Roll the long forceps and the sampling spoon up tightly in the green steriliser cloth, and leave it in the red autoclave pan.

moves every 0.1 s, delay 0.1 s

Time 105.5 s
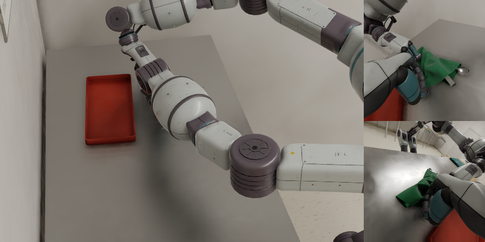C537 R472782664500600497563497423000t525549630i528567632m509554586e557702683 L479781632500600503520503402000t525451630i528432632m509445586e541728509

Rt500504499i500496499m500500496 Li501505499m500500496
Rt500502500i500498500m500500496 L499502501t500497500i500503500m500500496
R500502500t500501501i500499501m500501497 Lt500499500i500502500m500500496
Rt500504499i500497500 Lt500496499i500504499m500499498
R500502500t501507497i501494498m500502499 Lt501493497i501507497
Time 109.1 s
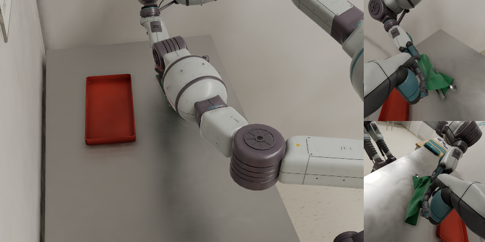C537 R483763670500600498516498401000t525550632i529566635m509556579e581697702 L490762632499600503524503403000t524451633i528433635m509444578e541716502

R510480504499508500500 L509480501i502509495e501485497
R507481503500505500500 L506480500500497499500
R505480502500503500500i501491495 L504480500500497499500
R504481501500502499500 L503481499500497499500
R502480501500502499500 L503481499500498500500
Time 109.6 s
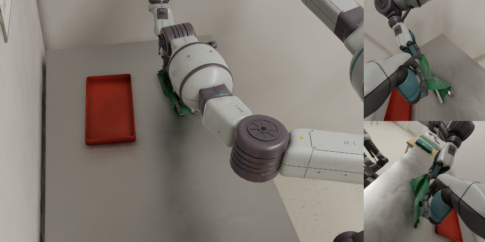C537 R487752671500600497504497400000t524551632i528566635m509556579e591697708 L494752633500600503529503404000t524451633i528433635m509444578e541708500

R502479501500503500500t501509496 L502480499500498500500
R502479501500503500500 L503480499500498500500
R503480501500502500500 L503480499500497500500
R502480501500502500500t502509495 L502480499e502484498
R501480500 L501480498e504478499
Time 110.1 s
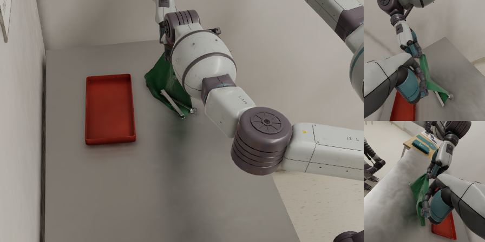C537 R488741671500600497499497400000t524551633i528566635m509556579e593695709 L495741632499600503533503406000t524451633i528433635m509444578e542701500

R500479500 L500480498e505474500
R500480499 L500480498e505477500
R500480499 L500480497
R500480499 L500480497
R500482499 L500482497
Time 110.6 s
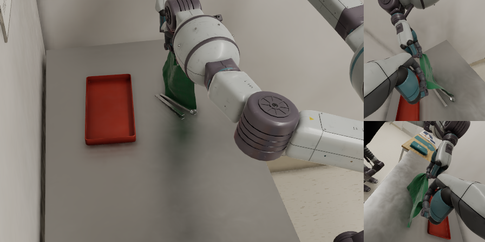C537 R489732670500600497499497400000t524551633i528567635m509556579e593692708 L496732632499600503533503406000t524450633i528433635m509444578e544692500

R500489499 L500489498
hold
R499500501
L499501500
hold
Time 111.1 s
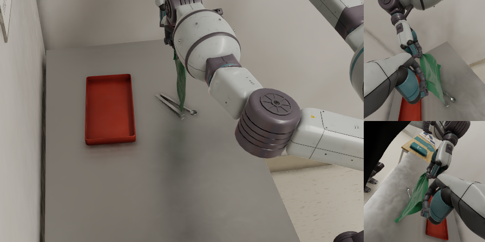C537 R489728670500600497499497400000t524551633i528566635m509556579e593690707 L496728631499600503533503406000t524450633i528433635m509444578e545690500

hold
R508498491 L508498490
R517496480 L518496479e503491472
R526493468 L527493467
R532491462 L533492461
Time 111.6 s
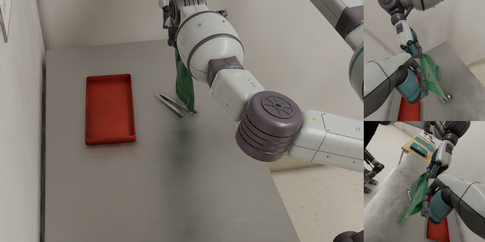C537 R493727665500600497499497400000t524551633i528566635m509556579e595691709 L500727627499600503533503406000t524450633i528433635m509444578e545689495

R535493459 L535493458
R536496458 L536496457e511492449
R536498458 L537499457e514491448
R538499457 L538500456e515493451
R539499456 L539500455e516497452
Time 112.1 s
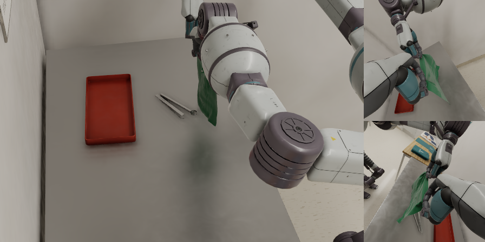C537 R510725644500600498499498400000t524551633i528566635m509556579e604697714 L518724606498600503533504406000t524450633i528433635m509444578e550684471

R539500456 L538500455e518498452
R538501456 L538500455e520499452
R538501456 L538500456e521501454
R537501457 L537501457e523501455
R535501460 L533501459e523502459
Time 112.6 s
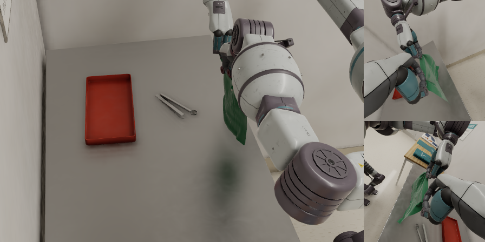C537 R530725622500600498499498400000t524551633i528566635m509556579e609701716 L537724584499600503533504406000t524450633i528433635m509444578e560683447

R526503465 L525503465e520504465
R517505471 L515505471e516507472
R507509475 L506509475
R500512477 L499512478
R492514483499499500500 L492514484
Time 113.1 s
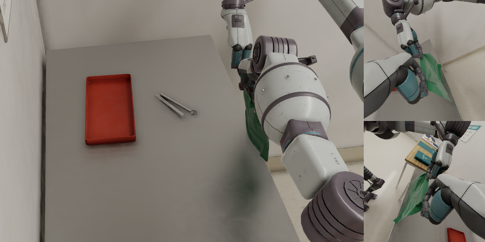C537 R540727606500600497499497400000t524551633i528566635m509556579e609699716 L546727568499600503533503406000t524450633i528433635m509444578e569686430

R486517490500498500500 L486517490500501500500
R481519496500498500500 L482518496500502500500
R479520497500498500500 L480519497499502500500e496513499
R479520497499498500500 L478520497499502500500e495513501
R478521496499497500500 L478521496500502500500e495516501
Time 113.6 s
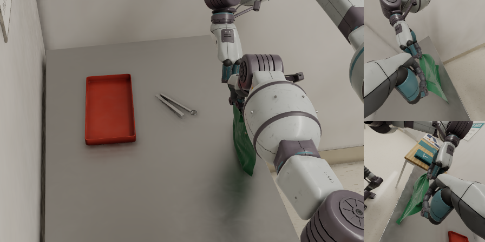C537 R532736602501600497502497400000t524551633i528566635m509556579e603693712 L538736564500600503531503405000t524450633i528433635m509444578e569693426

R476523496500497501500 L476524496500503500500e494519501
R473527495500497501500 L473528495500503500500e494520501
R471529495500497500500 L471529496500503500500e494520503
R471530496500498500500 L471529496500503500500
R471529496500498501500 L472529496500503501500
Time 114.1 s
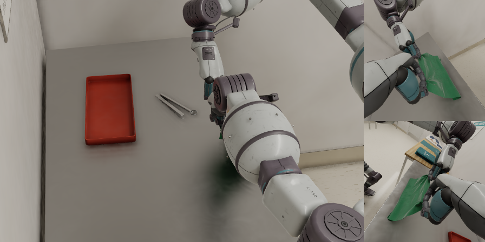C537 R518750599501600497507497400000t524551633i528566635m509556579e590689705 L524750562500600503526502403000t524450633i528433635m509444578e565705428

R472528495500497501500 L472528495500503501500
R472529495500497501500 L472529495500502501500e495518504
R472529495500497501500 L471529495500502500500
R471528495500497501500 L471529495500503501500
R471529495500497500500 L472530495500503501500
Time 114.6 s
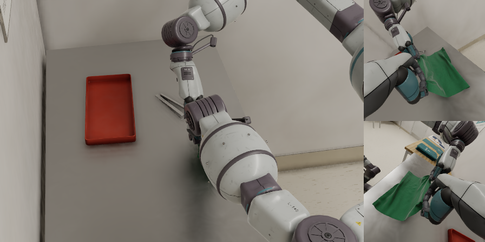C537 R503765597501600497512497401000t524551633i528566635m509556579e577688697 L510765560500600503521503402000t524450633i528433635m509444578e562715431

R471529495500497500500 L472529495500503501500
R473528495500497501500 L472527495500503500500e493517510
R476524496 L476523496
R480518498500499501500 L480518497500501501500
R484512498 L484512497
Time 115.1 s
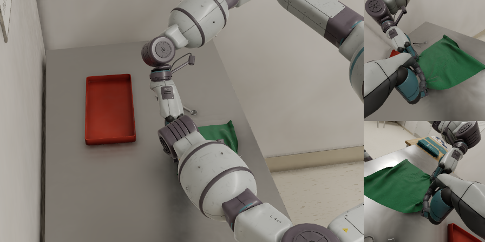C537 R491777595501600497516497401000t524551633i528566635m509556579e566691689 L498777557500600503517503401000t524450633i528433635m509444578e560723434

R487508498 L487509497
R492505499 L493505498
hold
hold
hold
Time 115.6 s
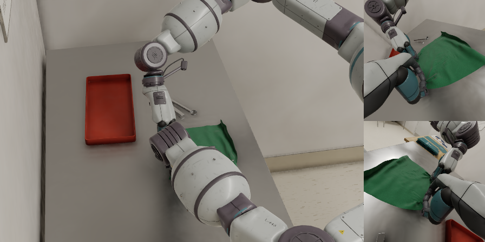C537 R487780594500600497516497401000t524551633i528566635m509556579e562693686 L493780557499600503517503401000t524450633i528433635m509444578e559726436

hold
hold
R509490502500501500500 L509490501500499500500
R520479504500502500500 L520479503500498500500e504484493
R532465506500503500500 L532465505500497500500e508475487
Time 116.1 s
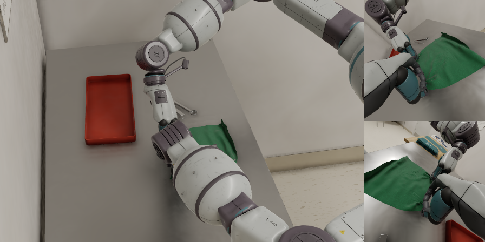C537 R490776595500600497515497401000t524551633i528566635m509556579e566691689 L496776557499600503518503402000t524450633i528433635m509444578e559724434

R539459507500503500500 L539459507500497500500e509470487
R542455507500504500500 L542455507500496499500
R542455507500504499500 L541455507500496499500
R541455507500504499500 L541455506500496499500e510470490
R540455507500504499500 L540455507500497499500e509468493
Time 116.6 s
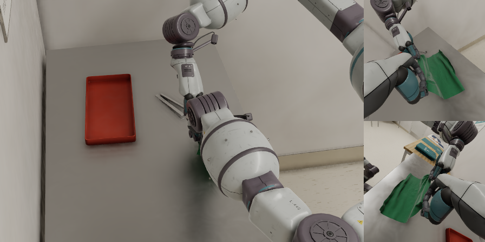C537 R510755598500600497508497400000t524551633i528566635m509556579e584687702 L517754561499600503524503403000t524450633i528433635m509444578e564709429

R537455507500504499500 L537455506500496499500
R533455506500504499500 L533455506500496499500
R530456505500504499500 L529456505500496499500e508470499
R528458505500504499500 L527458504500496499500e509469499
R531465505500503499500 L530465505e509472499
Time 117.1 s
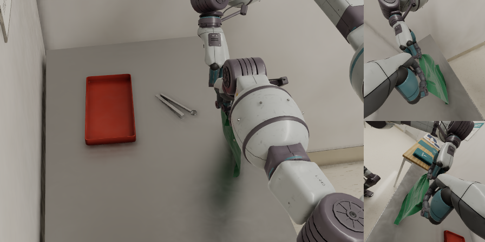C537 R525735601499600497502497400000t524551633i528566635m509556579e597688708 L532734563499600503531503405000t524450633i528433635m509444578e568696427

R534476506500502499500 L535476506500498500500
R538488507 L538488506
R539496507 L539496506
R539500507 L539500506500500499500e506488498
R539501507 L539500507e505486501
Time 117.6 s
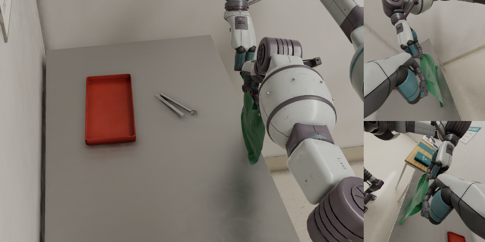C537 R543726604500600497499497400000t524551633i528566635m509556579e608696715 L550726566499600503533503406000t524450633i528433635m509444578e571686427

R539501507 L540500507e504487502
R539503507 L539503507e503488503
R532514506500500499500 L532514505
R524525504 L523525503
R512535502 L512535502
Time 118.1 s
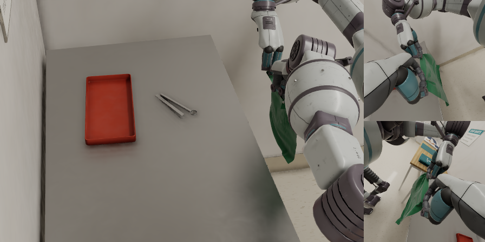C537 R562729607499600497499497400000t524551633i528566635m509556579e617714720 L568729569499600503533503406000t524450633i528433635m509444578e573680428

R503539501 L503539501e492517500
R496540499 L496541499e492521499
R490538498 L490538498e493522498
R480533496500499500500 L480533496500501500500e494526495
R468527495500497500500 L469528494500503500500e497524493
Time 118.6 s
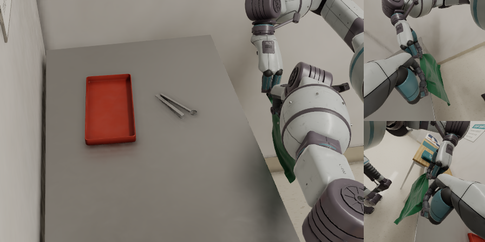C537 R560750606501600497500497400000t524551633i528566635m509556579e620724721 L567749569500600502533502406000t524450633i528433635m509444578e569691428

R460522493500497501500 L460523493500504500500e498523493
R456519492500497501500 L456519492e498522495
R456517493500497501500 L455517492500503501500e498520496
R456515493500496501500 L456516493501503501500
R456516493500496501500 L456517493500504500500
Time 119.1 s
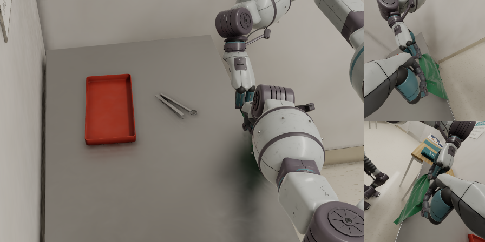C537 R539760603501600497506497400000t524551633i528566635m509556579e606702715 L546759565500600503527503404000t524450633i528433635m509444578e568702425

R455516492500497501500 L456516492500503500500e496517501
R455516492500497501500 L456517492500503501500e495515504
R455516492500497501500 L456517493500503501500e494517505
R456515492499497501500 L457517493500503501500e493520506
R457516493499497501500 L458515493500503501500e493517507
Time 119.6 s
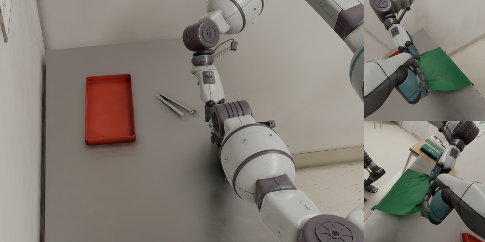C537 R519767600501600497511497401000t524551633i528566635m509556579e590691706 L526767562500600503522502402000t524450633i528433635m509444578e565709427

R459515493500497501500 L460516493500503501500e494516506
R461514493500498501500 L462514494e493514509
R463514493500498501500 L463515494500501500500e493514509
R464514494 L464515494500501500500e492514511
R469512495500499501500 L469512495500502501500e493511510
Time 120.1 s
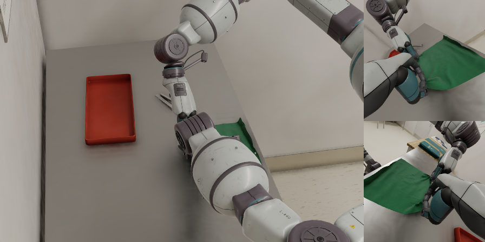C537 R499775596501600497516497401000t524551633i528566635m509556579e573688694 L506775559500600503518503402000t524450633i528433635m509444578e562718431

R475510496 L475510496
R482509498 L482508497
R486507499 L486507497
R492505500 L492504498
L497502499
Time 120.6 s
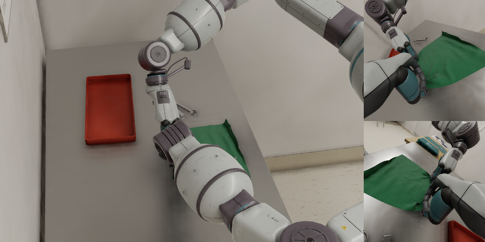C537 R489780595501600497516497401000t524551633i528566635m509556579e564690686 L495780557500600503516503401000t524450633i528433635m509444578e559723435

hold
hold
hold
hold
hold
Rt501508495i501491495 Lt501492496i501508496m500500501
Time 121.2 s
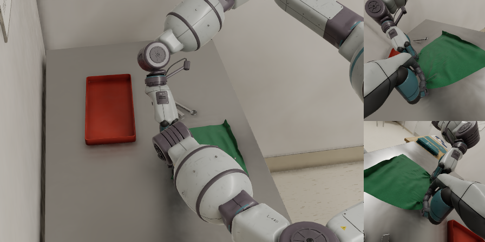C537 R488780595500600497516497401000t524551633i528566635m509556579e563690686 L495780557499600503516503401000t524450633i528433635m509444578e559723435

Rt501501498i500498498m500499505 Lt501498498i500501498m500501505
Rt500492500i499508499m500499510 Lt500507500i498493500m500502509
Rt500487501i498512500m499501510 Lt500512501i498488501m500500508
Rt500488501i499512501m500500505 Lt500512501i498489501m499500508
Ri499506501m500500503 Lt500507501m499500507
Rm500500502 Lt500502500
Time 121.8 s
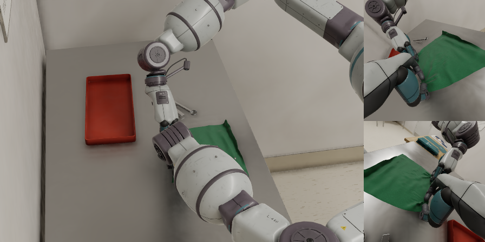C537 R488780595500600497516497401005t524540633i526577635m508556589e563690686 L495780557499600503516503401006t524460633i526423635m509445588e559723435

Rm500499504 Lm500500502
R500496500t500498500i500502500 L500496499t500502500i500498500
R500487501500502500500t500495501i500505500 L500486498t500503500i500497500
R501478504500505500500t500492502i499508500 L501475495500499500500e502485497
R504473508500508499500t500493501i499506500 L503469491500498500500e506482491
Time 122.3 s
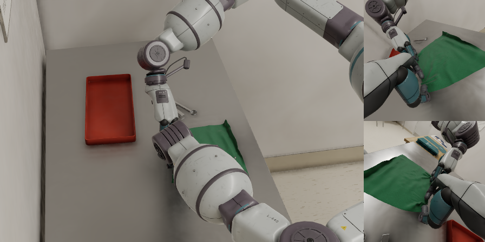C537 R488778595500600497515497401011t524536633i526581635m509554593e564690686 L495778556499600503516503401011t524464633i526419635m508446593e559722435

R508476514500513499500t500496500 L506470482500494500500e512480483
R513486521501519500500t500499499 L510476469500489499500e522481470
R517494526501523500500 L513480458499484499500
R520500529501525500500 L515484453499482499500
R521502531501526500500 L515483452499481500500e537482461
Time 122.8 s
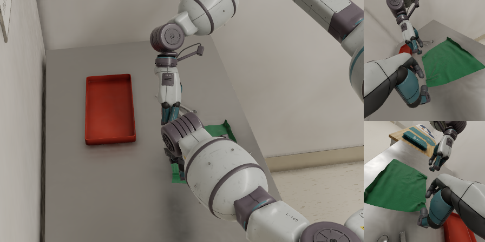C537 R493769603500600498489498401020t524530633i525587635m509554593e577685696 L498765545500600502530502405013t524465633i526418635m508446593e567713424

R521503531501526500500 L515485452499481500500
R521503531501525500500 L515484452499482499500
R520503530501525500500e546517526 L515486454499482499500e538487469
R518502527501523500500e540531524 L513486457499484499500e536487475
R514502523501519499500e532535520 L510488466499487499500
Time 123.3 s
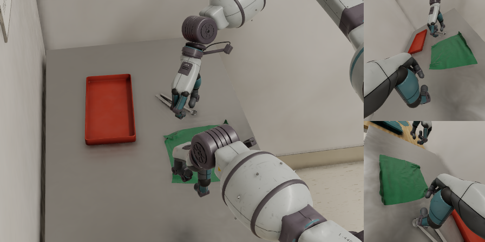C537 R503771619500600499447499415020t524530633i525587635m509554593e601690711 L506757521499600501559501420013t524465633i526418635m508446593e587706406

R509502517501513499500e522526513 L507493476499491499500
R504502509501507500500 L503497488499495499500
hold
R500500500
hold
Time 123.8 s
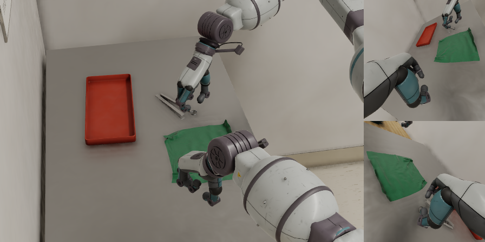C537 R508771625500600500431499428020t524530633i525587635m509554593e611701717 L509754510500600500570500429013t524465633i526418635m508446593e596703400

L500500500
hold
hold
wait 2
R500502501
R500510503
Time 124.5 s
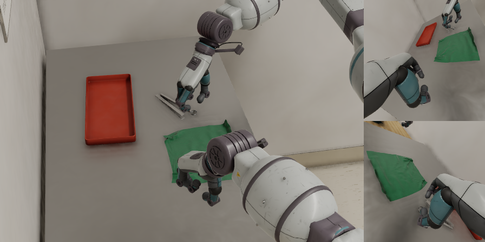C537 R508771625500600500431500428020t524530633i525587635m509554593e611701717 L509754510500600500570500429013t524465633i526418635m508446593e596703400

R499518506
R499522507
R499519506
R499512503
R500505501
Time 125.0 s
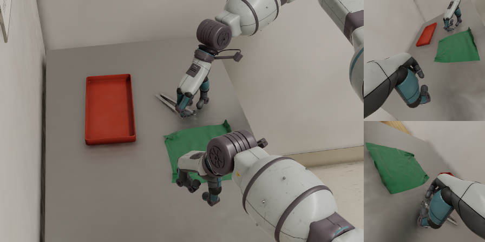C537 R507780628500600500431500428020t524530633i525587635m509554593e611704717 L509754510500600500570500429013t524465633i526418635m508446593e596703400

R500503500
Rt500503500i500497500
Rt500505500i501495500
R500500500i501495500
Ri501495500
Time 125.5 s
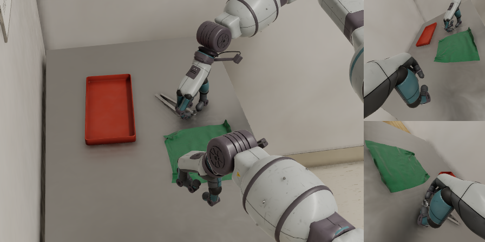C537 R507781628500600500431500428015t524533633i526583635m509554593e611705717 L509754510500600500570500429013t524465633i526418635m508446593e596703400

Ri500495500
Rt500501500i500495500
Rt500502500i501495500
Rt500503500i501495500
R500501500t500500499i500499499
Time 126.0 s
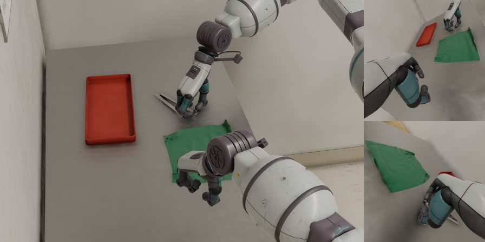C537 R507781628500600500431500428009t524536634i527576636m509554593e611705717 L509754510500600500570500429013t524465633i526418635m508446593e596703400

R500502500t500503498i500497498m500500497
R500503500t501507497i501494496m500499496
Ri501493497
R500502500t501508497i501492497m500500496
Rt501508498m500500496
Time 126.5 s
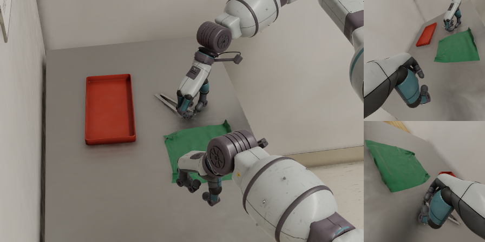C537 R507781628500600500431500428007t524537632i527575635m509553589e611705717 L509754510500600500570500429013t524465633i526418635m508446593e596703400

Rm500500496
R500503500m500500496
hold
Rm500500496
hold
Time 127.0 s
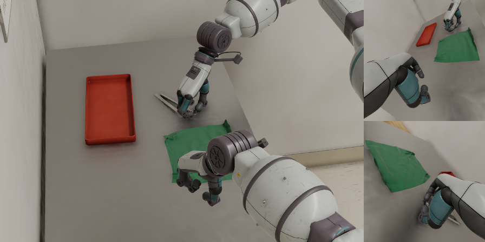C537 R507781628500600500431500428007t524537633i527575635m509554583e611705717 L509753510500600500570500429013t524465633i526418635m508446593e596703400

Rm500501497
hold
R500500500
R500497501m500501499
R501494502
R505492505500497500500
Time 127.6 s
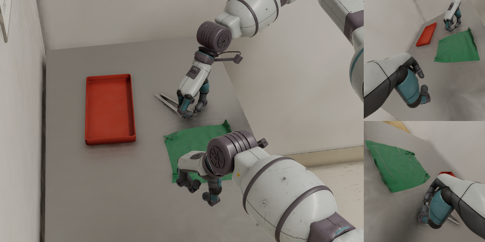C537 R507781628500600500431500428008t524537633i526575635m509555580e611705717 L509754510500600500570500429013t524465633i526418635m508446593e596703400

R508492509500493500500t500505498i501494498m500501499
R511493515500488500500t500503499i500497499
R513494518501486499500i501496498
R514496517500486499500t501505498i501495498
R512496514500488499500t501506497i501495497
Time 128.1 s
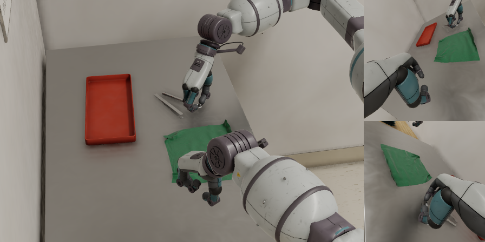C537 R511777633500600500442500419008t524537633i527575635m509556578e617721720 L509754510500600500570500429013t524465633i526418635m508446593e596703400

R508498509500492499500t501507497i501494497
Ri501493497
hold
R500500500t500504498i501496498
Rt500503499i500497499
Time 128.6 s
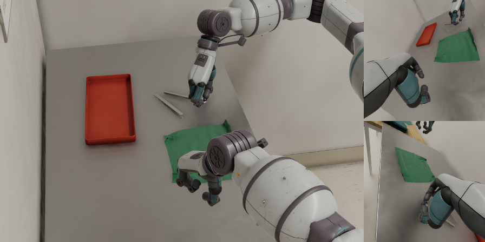C537 R515776637500600500452500412008t525537633i527575635m509556578e619731720 L509754510500600500570500429013t524465633i526418635m508446593e596703400

R500502500m500499501
R500505500
R500507500t500502499i500498499
R500508500t500501500i500500499m500501499
R500507500t500499500i500501500m500501499
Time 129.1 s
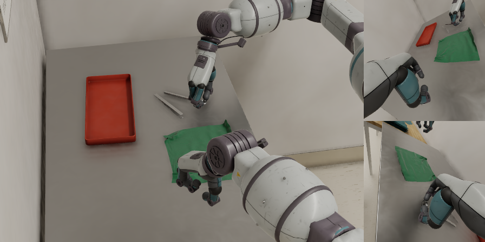C537 R515778637500600500452500412008t525536634i527575635m509555579e619731720 L509754510500600500570500429013t524465633i526418635m508446593e596703400

hold
R499499501m500500501
R496491503t500497500i499505500m500499506
R490488506i499506500m500498509
R482490510500501500500t500499500m500498509
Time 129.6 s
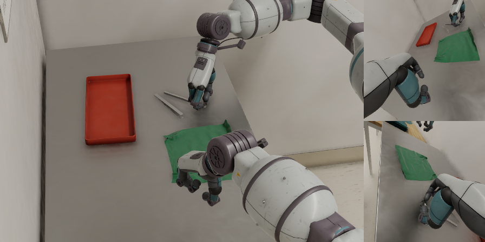C537 R514778638500600500452500412010t524535633i526577635m509556580e619731720 L509754510500600500570500429013t524465633i526418635m508446593e596703400

R477496514500502500500m500500507
R478499514500503500500m500500505
R483501510m500500504
R491501505
hold
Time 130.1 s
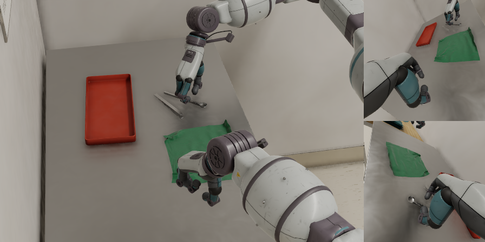C537 R504776644501600500449500414013t524534633i526582635m509554592e613708719 L509754510500600500570500429013t524465633i526418635m508446593e596703400

hold
hold
R500504499
R499509499500498500500
R499510499
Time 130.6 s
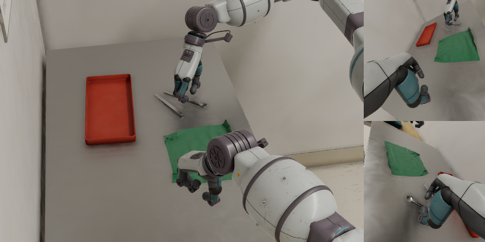C537 R504776644500600500449500414013t524534633i526582635m509554593e613708719 L509754510500600500570500429013t524465633i526418635m508446593e596703400

R499507499
R500504500
R500503500t500501500i500499500
R500503500t500505500i501495500
hold
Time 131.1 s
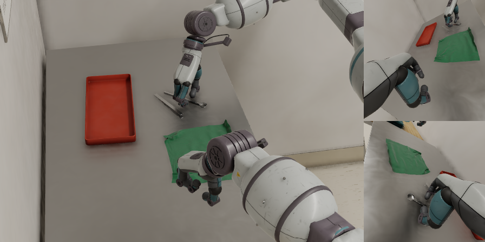C537 R504780643500600500451500413013t524534633i526581635m509554593e612707718 L509754510500600500570500429013t524465633i526418635m508446593e596703400

Ri501495500
Ri501495500
Ri500495500
Rt499502500i500495500
Rt499504500i500495500
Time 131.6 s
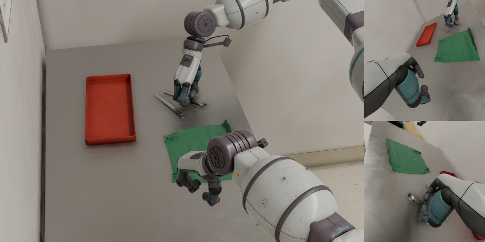C537 R504780643500600500451500413003t524539634i527573636m509554593e612707718 L509754510500600500570500429013t524465633i526418635m508446593e596703400

Rt500505500i501495500
Rt501505500i501495500
Rt500505500
R500501500t500500499i500499499
R500503500t500502498i500497498m500500499
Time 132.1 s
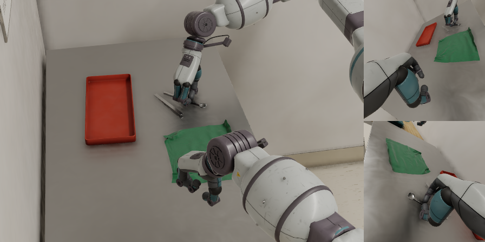C537 R504780643500600500451500413000t524544634i528567636m509554593e612707718 L509754510500600500570500429013t524465633i526418635m508446593e596703400

Rt501504497i501495497m500500496
R500503500t501506497
Rm500500496
R501504501m500500496
Rm500500496
